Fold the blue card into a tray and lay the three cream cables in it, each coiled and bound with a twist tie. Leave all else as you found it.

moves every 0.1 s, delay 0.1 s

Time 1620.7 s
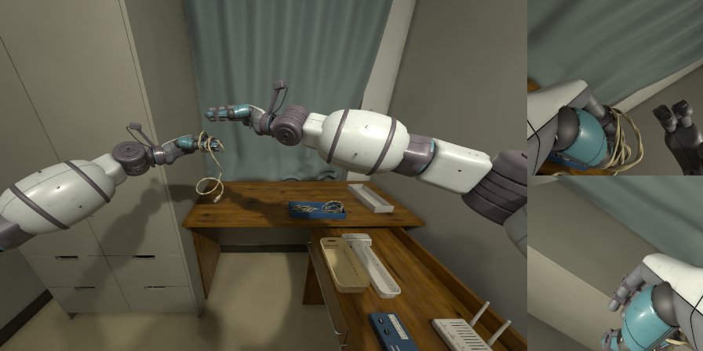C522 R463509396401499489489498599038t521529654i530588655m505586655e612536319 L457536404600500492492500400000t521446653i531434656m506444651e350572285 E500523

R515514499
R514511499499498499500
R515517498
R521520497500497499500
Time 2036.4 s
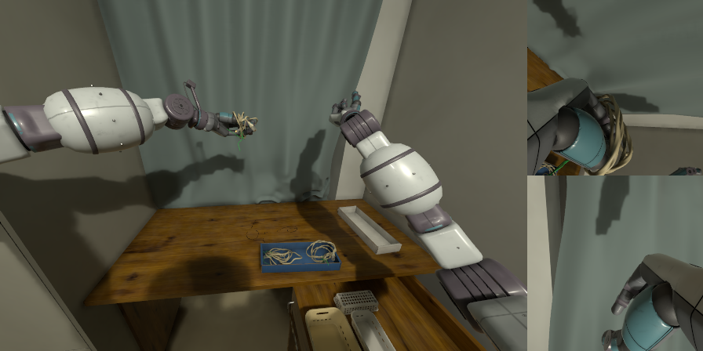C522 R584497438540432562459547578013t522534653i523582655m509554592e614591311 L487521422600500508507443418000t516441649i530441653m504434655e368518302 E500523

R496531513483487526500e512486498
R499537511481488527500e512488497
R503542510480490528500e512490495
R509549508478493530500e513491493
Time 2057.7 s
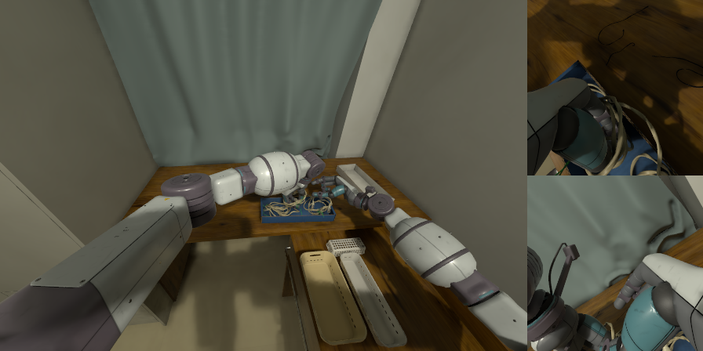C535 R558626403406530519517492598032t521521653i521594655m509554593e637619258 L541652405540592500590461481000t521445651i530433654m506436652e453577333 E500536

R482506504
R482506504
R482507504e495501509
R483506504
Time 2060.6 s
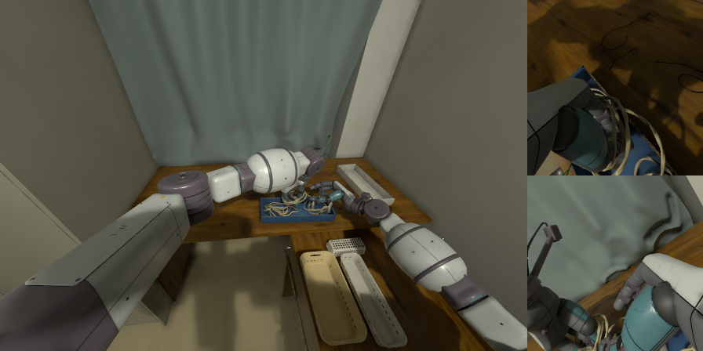C535 R558633403407530519518492598029t521524653i522592655m509554593e634623257 L540648405539592501590461481000t521445651i530433654m506436652e452576334 E500536

R521494500 L504504500500500513500t500513502i500494501m500491502
R518496500 L505501500500500513500t500514503m500491502
R515497500 L504499500500500512500t500516503i500495501m500491502
R511498500 L502496500500500510500t500517504i500495501m500490503
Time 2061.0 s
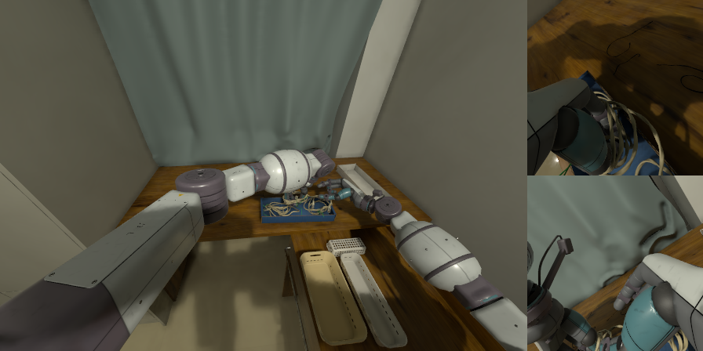C535 R566630403407530519517491598029t521524653i522592655m509554593e637621255 L541650405525597500595475481000t521447651i530430654m506432653e464573333 E500536

R508498501 L501493500500500508500t500519504i500494501m499490503
L500489500500500506500t501520504m499489503
R501499500 L500488499500500505500t501521504m499489503
L499487499500500504500t501522504i500494502m499488503e506489501
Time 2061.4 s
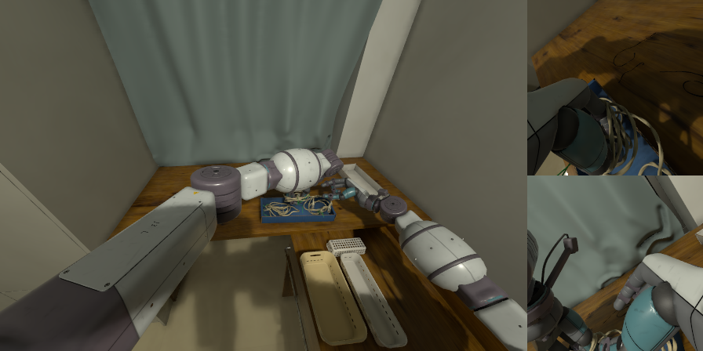C535 R571629403406530519517492598029t521524653i522592655m509554593e637621255 L541647405512599500597488481000t521450651i530428654m506431653e472571332 E500536

L500487500500500503500t501523504m499487503
L500490500t501524503i501494501
Lt501524503m500486503
Lt501525503
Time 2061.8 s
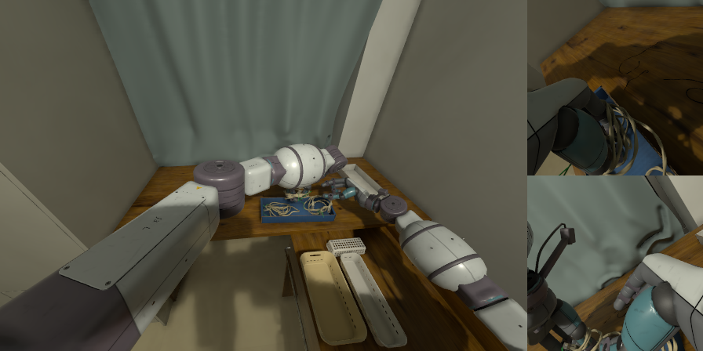C535 R571629403406530519517491598029t521524653i522592655m509554593e637621255 L541642405507600500598493481003t521452652i530427655m506430654e474567333 E500536

Lt501526503i500493501m500485503
R500500500 Lt501527503m499485503
Lt501528503m499484503
Lt501528503i500492502
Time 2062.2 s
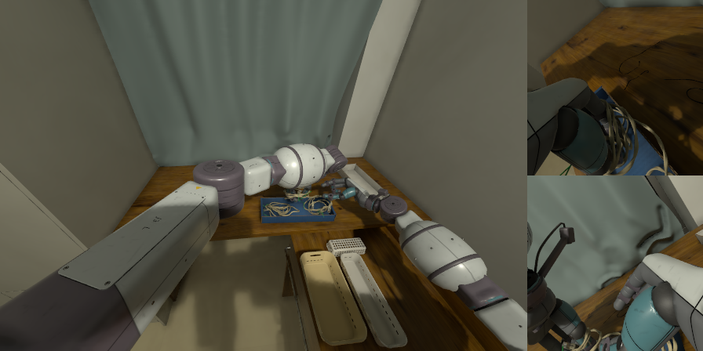C535 R571629403406530519517492598029t521524653i522592655m509554593e637621255 L541642405507600500598493481003t521453652i530428654m506429654e473567332 E500536

Lt501529503m499483503
Lt501530503
Lt501531503m499482503
Li500493501
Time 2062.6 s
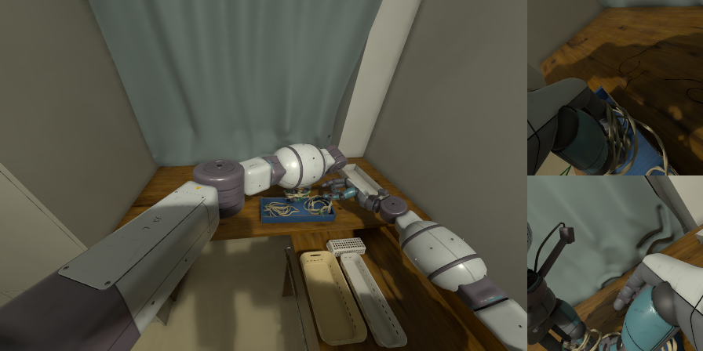C535 R571629403406530519517492598029t521524653i522592655m509554593e637621255 L541642405507600500598493481005t521453652i530427655m506429654e473567332 E500536

Lt501533502i500492501m499481503
L500502500t502538501i500487501m499476502
L500504500t502542501i500482501m499471502
L500505500t503546500i501477500m499466501
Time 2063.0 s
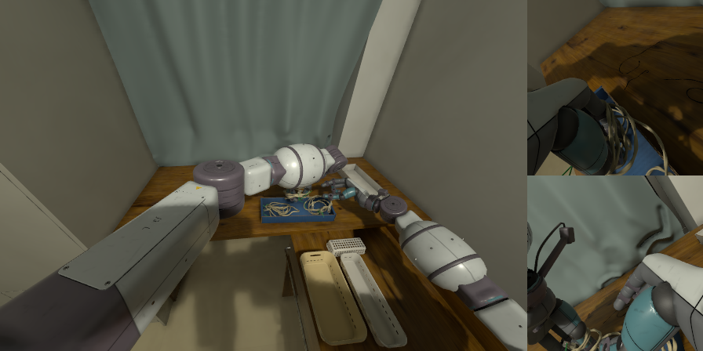C535 R571629403406530519517492598029t521524653i522592655m509554593e637621255 L541642405507600500598493481005t521454652i530428654m506429653e474567332 E500536

L500504501t503548501i501476500m499465501
L500504500i501475501m499466501
L500504500t502549502i501474502m499468501
L500504500t500550502i501474502
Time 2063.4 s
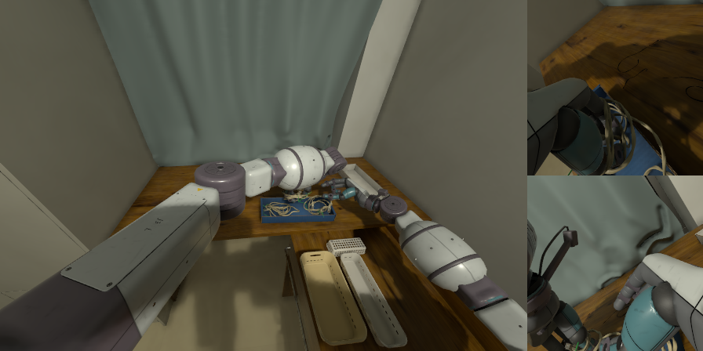C535 R571629403406530519517492598029t521524653i522592655m509554593e637621255 L541644405507600500598493481008t525451650i530424652m506420652e474568332 E500536

L500504500t499549502i501474502m498470502
L500505500i501474501
L500505500t496549502i501474501
L500504500t495549502m498471501
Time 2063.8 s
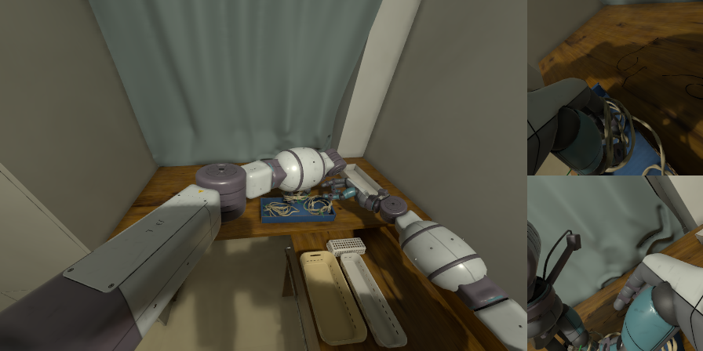C535 R571629403406530519517492598029t521524653i522592655m509554593e637621255 L541646405507600500598493481013t526451650i530419654m507416654e475570332 E500536

L500503500t495549501i501475500
Li501475500m497472500
Lt495550501i501474500m497473500
L500500500t491550502
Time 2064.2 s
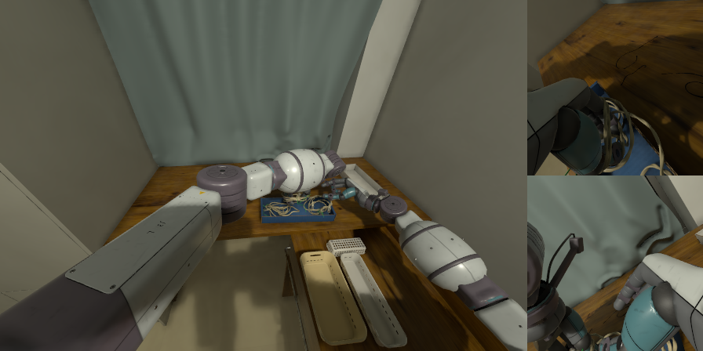C535 R571629403406530519517492598029t521524653i522592655m509554593e637621255 L541647405507600500598493481012t524449649i530417654m506414655e475570331 E500536

Lt495551503i502474501
Lt497551503m497475501
Lt497551503i502473501m497476501
Lt493550502m497477501
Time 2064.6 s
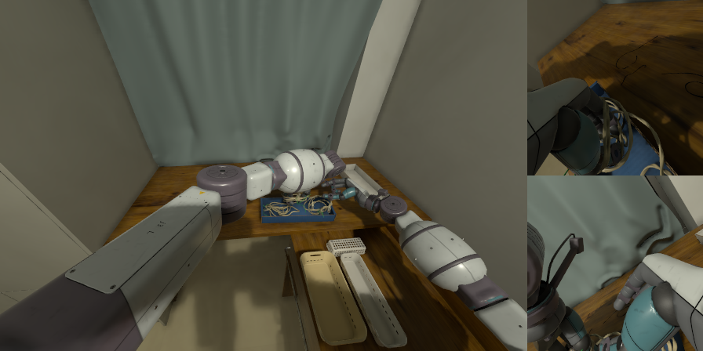C535 R571629403406530519517492598029t521524653i522592655m509554593e637621255 L541647405507600500598493481014t523449649i529416654m506413655e475570331 E500536

Lt496550502i503475500
Lt494550502m497478501
Lt497551503
Lt492550502m497479501
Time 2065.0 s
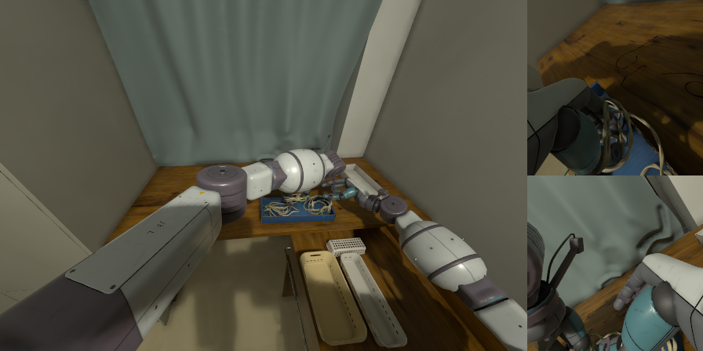C535 R571629403406530519517492598029t521524653i522592655m509554593e637621255 L541647405507600500598493481014t523449649i529415655m506413655e475570331 E500536

Lt497551502m497480500
Lt493550502m497480500
Lt492550502i503476500m497481500
Lt496550503
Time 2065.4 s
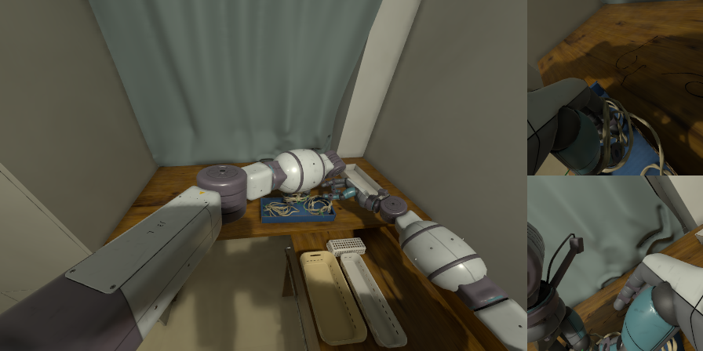C535 R571629403406530519517492598029t521524653i522592655m509554593e637621255 L541647405507600500598493481014t524449649i530416655m506414655e475570331 E500536

Lm497481501
Lt492549502
Lt494550502m497481501
hold
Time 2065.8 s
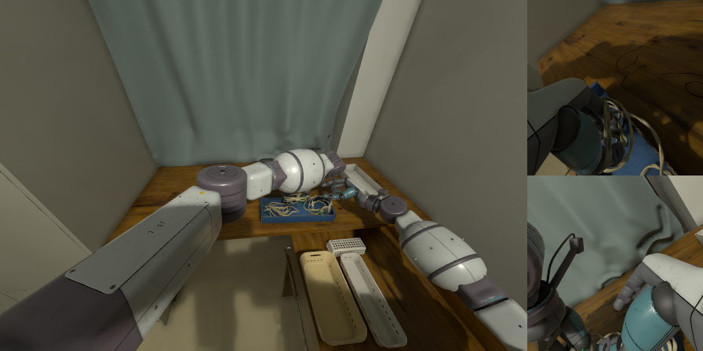C535 R571629403406530519517492598029t521524653i522592655m509554593e637621255 L541647405507600500598493481014t523449649i530416655m506415655e475570331 E500536

Lt497550502m497482501
Lt493550502
Lt496550502
Lt492549502
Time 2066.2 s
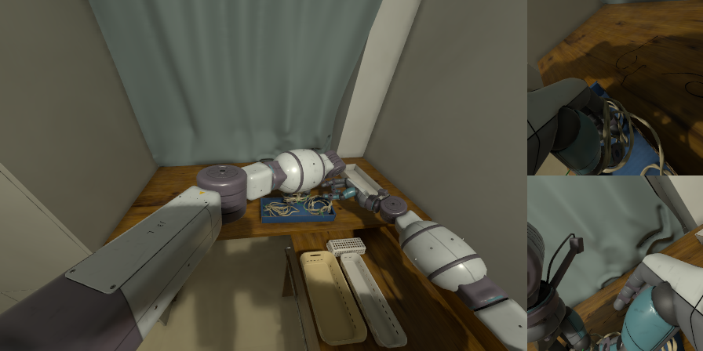C535 R571629403406530519517492598029t521524653i522592655m509554593e637621255 L541647405507600500598493481014t524450649i530416655m506415655e475570331 E500536

Lt496550502m497482501
Lt492549502m497483501
Lt496550502
Lt492549502
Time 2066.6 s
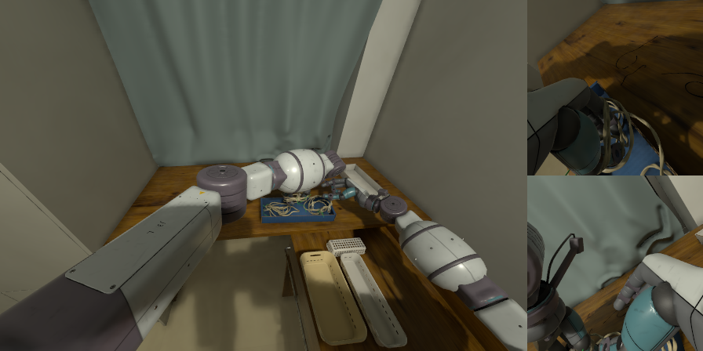C535 R571629403406530519517492598029t521524653i522592655m509554593e637621255 L541647405507600500598493481014t524450649i530416655m506415655e475570331 E500536

Lt496550502
Lt492549502
Lt496550502m496484501
Lt492549502
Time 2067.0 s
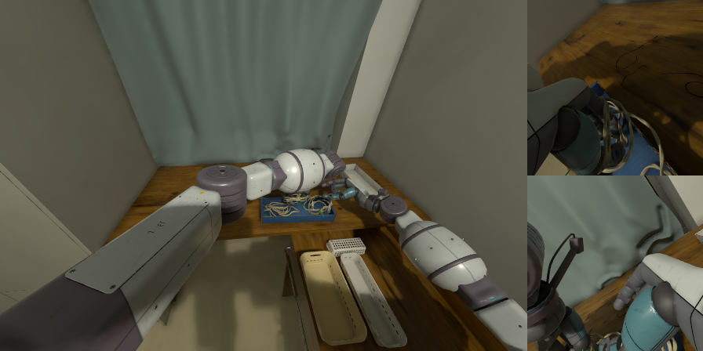C535 R571629403406530519517492598029t521524653i522592655m509554593e637621255 L541647405507600500598493481014t524450649i530416655m506415655e475570331 E500536

Lt496550502
Lt492549502
Lt496550502
Lt492549502
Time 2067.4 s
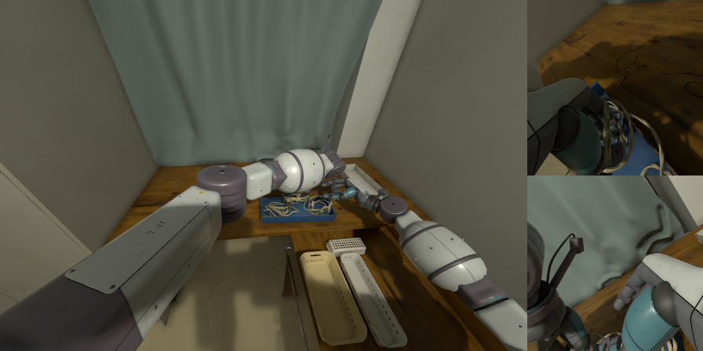C535 R571629403406530519517492598029t521524653i522592655m509554593e637621255 L541647405507600500598493481014t524450649i530416655m506415655e475570331 E500536

L500501500500500498500t496518505i501496501m499498501
L499503501500499492500t497509504i500503500m500504500
L497504501499497488500t498506504i500505500m500505500
L495504501499496486500t499503502i500505500m500504500
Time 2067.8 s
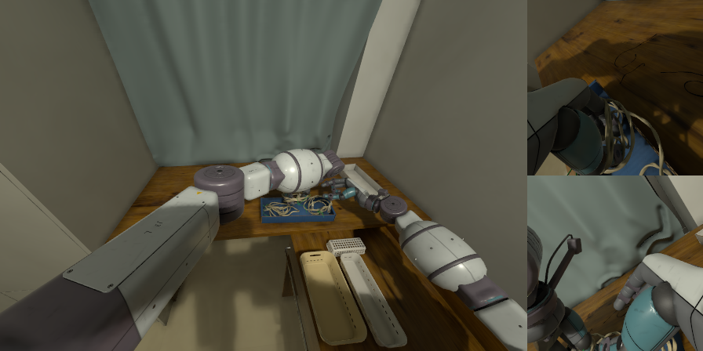C535 R571629403406530519517492598029t521524653i522592655m509554593e637621255 L541648405512599500598488481012t522451651i530418655m506419654e472571332 E500536

L497504501500497485500t499501501i500505500m500504500e468507503
L497504501500497485500t500499501i500505500m500504501e467508502
L498502501499497488500i500505500m500503501
L498503500499499493500t500499501i501505500m500504501
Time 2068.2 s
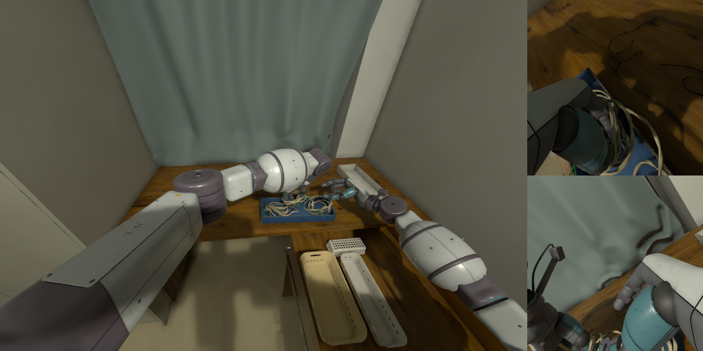C535 R571629403406530519517492598029t521524653i522592655m509554593e637621255 L541649405529596501595471486005t521450652i529424655m506426654e459574333 E500536

Lt500497500i500505500m500505500
Li500505500m500505500
L501500500t500495500i500506500m499506500
Li500506500m500505500
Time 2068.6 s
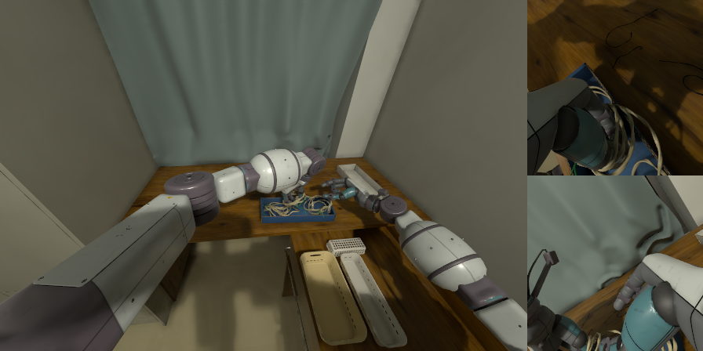C535 R571629403406530519517492598029t521524653i522592655m509554593e637621255 L540650406538593500592463487000t522448653i530431655m506432655e455576333 E500536

Li500507499m500506500
Lt500492497i500508497m500503498
Lt502478491i499517493m500507496
Lt503465484i499524489m501510494
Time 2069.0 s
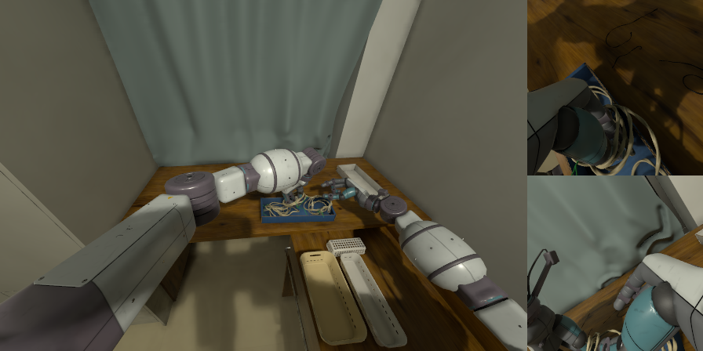C535 R571629403406530519517492598029t521524653i522592655m509554593e637621255 L540650406538593500592463487000t522449655i530433656m506437655e455576333 E500536

Lt504463483i498526489m501510495
hold
Li500526488
Lt504464483
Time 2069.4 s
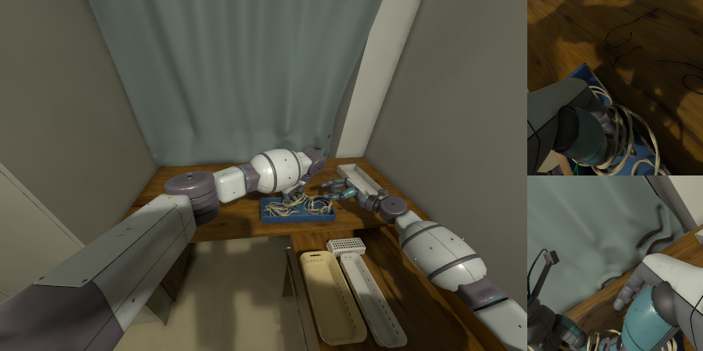C535 R571629403406530519517492598029t521524653i522592655m509554593e637621255 L540650406538593500592463487000t522446654i531434656m506442652e456576333 E500536

hold
hold
hold
hold
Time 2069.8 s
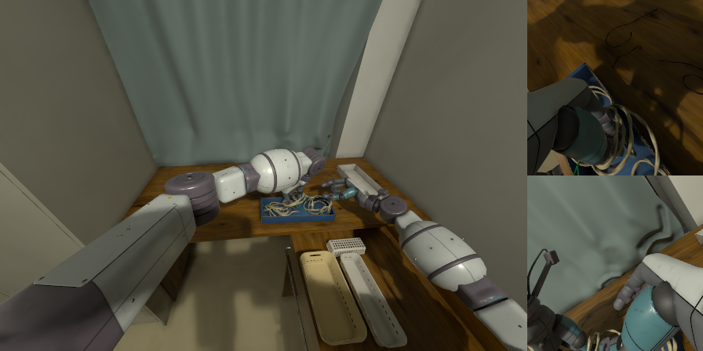C535 R571629403406530519517492598029t521524653i522592655m509554593e637621255 L540650406538593500592463487000t521446653i530434656m506442652e456576333 E500536

L501500500500500506500t504467485i499524489m501505497
L501500499500500513500t503472488i499521491m501504498
L503499498500500516500t503475490i499519492m500503499
L503500499500500516500t502478491i499517493m500502499
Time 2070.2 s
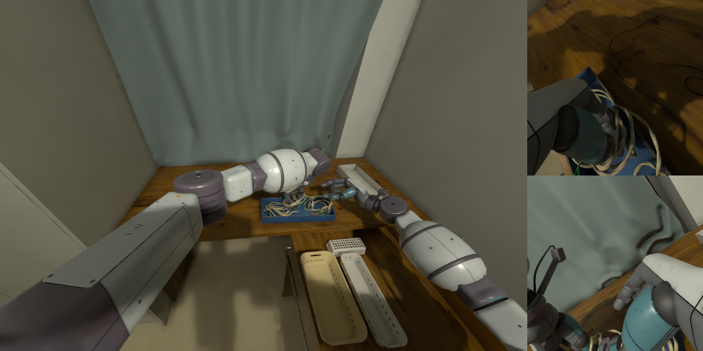C535 R571629403407530519517492598029t521524653i522592655m509554593e637621255 L540650406530595500595470487000t521446653i529434656m507442652e461575333 E500536

L502499499500500514500t502480492i499516494
L501497499500500512500t502481493i500516494m500502499
L500496500500500509500t502489495i500510496m500497500
L500497500500499507500t500503498i499495500m500489501
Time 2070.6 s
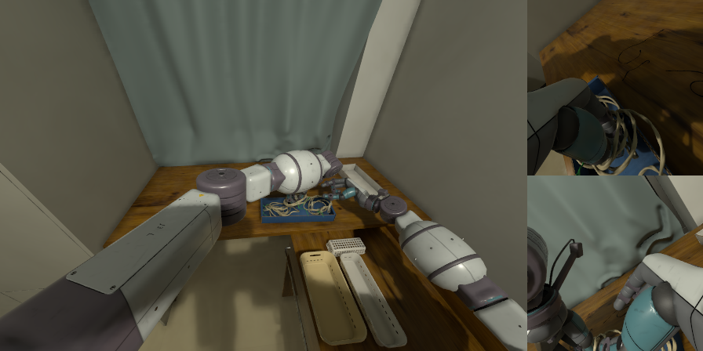C535 R571629403406530519517492598029t521524653i522592655m509554593e637621255 L540649405509600500599491487000t522446654i530434656m506441653e474572331 E500536

L499497500t500513499i500488500m500489501
L500496499500500502500t500516500i500486501m500485502
L499495500t500516501i500493499
L499494500t500512501m500493501
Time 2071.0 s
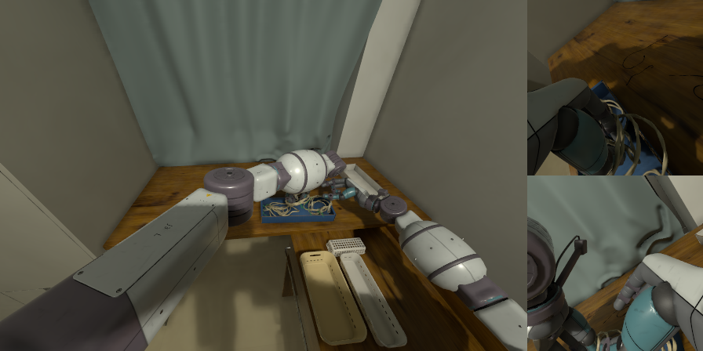C535 R571629403406530519517492598029t521524653i522592655m509554593e637621255 L540648405504600500599496488008t522455652i530424655m506429653e479571330 E500536

L499494500m500493502
L499494500t499511501i500494500m500492502
L500493500t499513502i500491501m499488503
L500492500t499514502i501489501m499488502e499492502
